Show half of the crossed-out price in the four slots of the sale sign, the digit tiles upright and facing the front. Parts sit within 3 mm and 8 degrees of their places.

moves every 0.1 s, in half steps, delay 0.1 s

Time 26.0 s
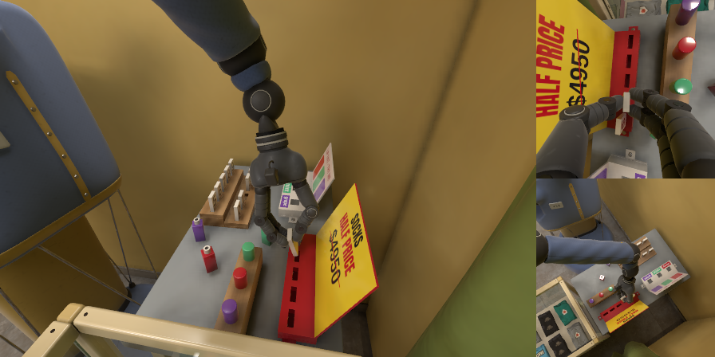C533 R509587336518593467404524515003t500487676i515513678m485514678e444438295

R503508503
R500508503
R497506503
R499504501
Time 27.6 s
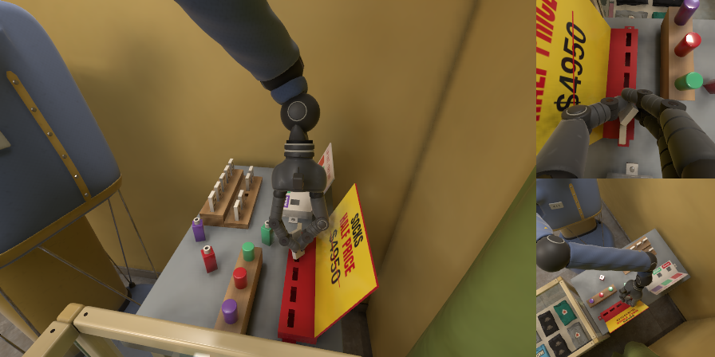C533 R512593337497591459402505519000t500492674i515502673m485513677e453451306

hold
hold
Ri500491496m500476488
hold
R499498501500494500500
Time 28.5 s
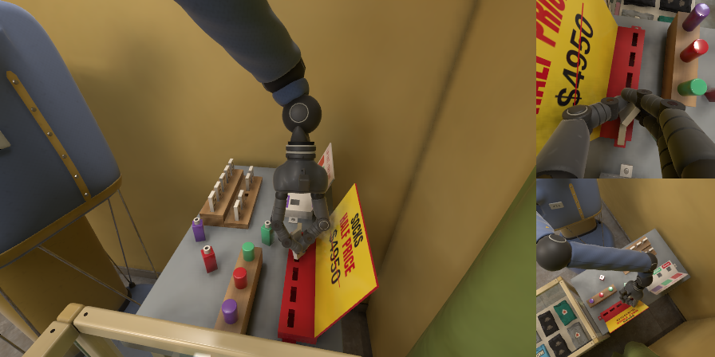C533 R513594336498591460400499502000t500492675i515502674m485513678e453450306

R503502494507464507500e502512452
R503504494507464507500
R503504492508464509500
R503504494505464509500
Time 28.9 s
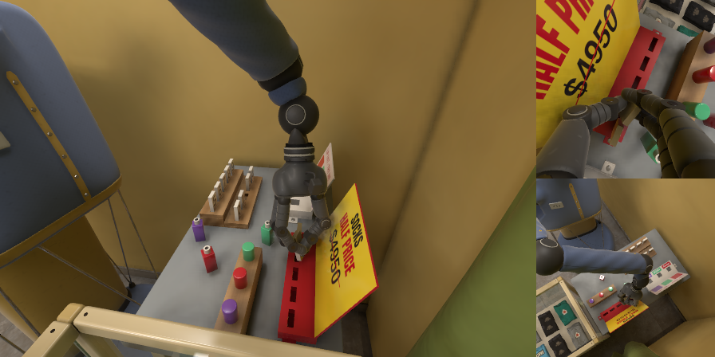C533 R514594335504594465403494475000t500492675i515502674m485513678e452450298

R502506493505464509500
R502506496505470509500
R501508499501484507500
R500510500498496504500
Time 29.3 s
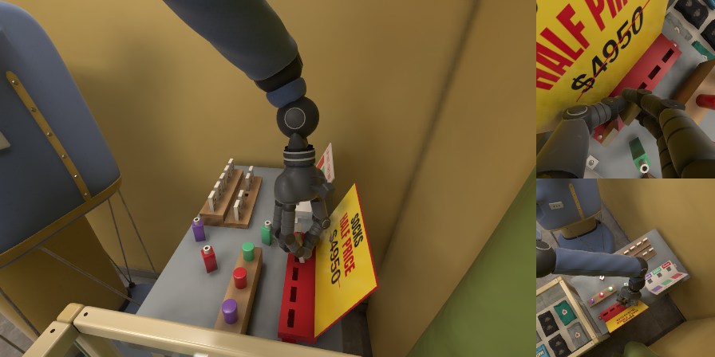C533 R515594334505595470412490453000t500492675i515502674m485512677e451448294

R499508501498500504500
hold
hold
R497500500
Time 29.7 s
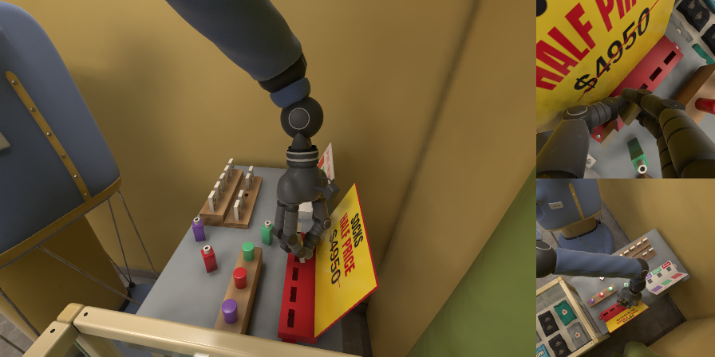C533 R516595334504595470413488453000t500492675i515502674m485512677e451449295

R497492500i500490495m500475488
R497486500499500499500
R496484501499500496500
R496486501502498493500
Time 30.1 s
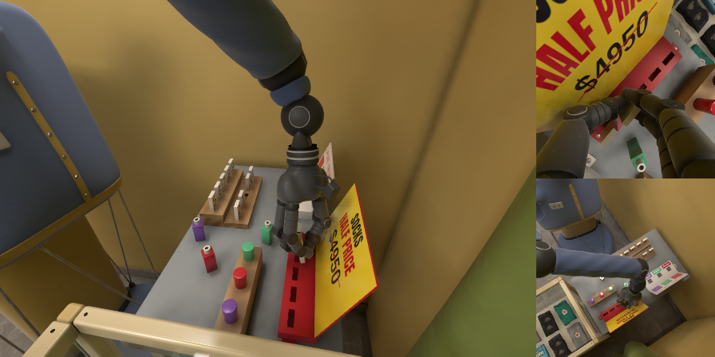C533 R516593333504595470413488453000t500491675i515501674m485512678e450448294

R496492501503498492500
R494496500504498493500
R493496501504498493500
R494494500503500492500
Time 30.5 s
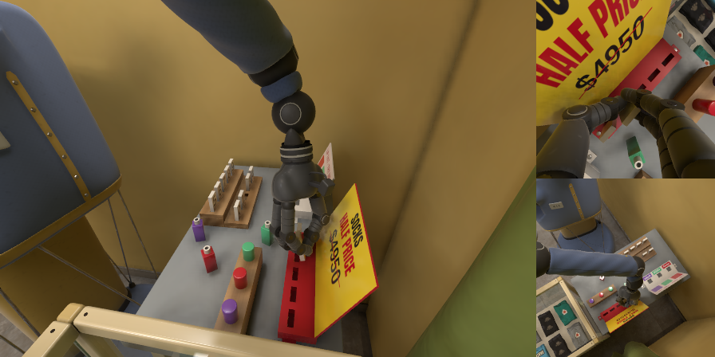C533 R515592333509595472413494451000t500491675i515501674m485512678e448446291

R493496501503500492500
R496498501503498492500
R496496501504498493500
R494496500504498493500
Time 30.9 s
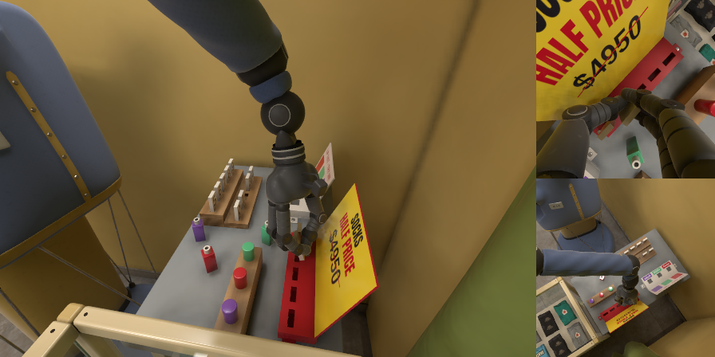C533 R514591333516595475413502450000t500491675i515501674m485512678e446444285

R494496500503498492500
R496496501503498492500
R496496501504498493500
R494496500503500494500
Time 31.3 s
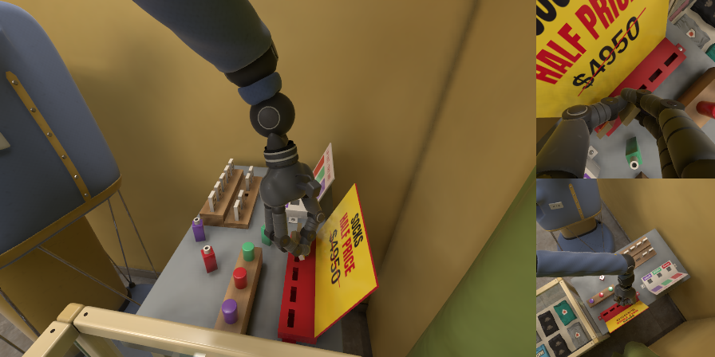C533 R513591333521595477414507449000t500491675i515501674m485512678e445443282

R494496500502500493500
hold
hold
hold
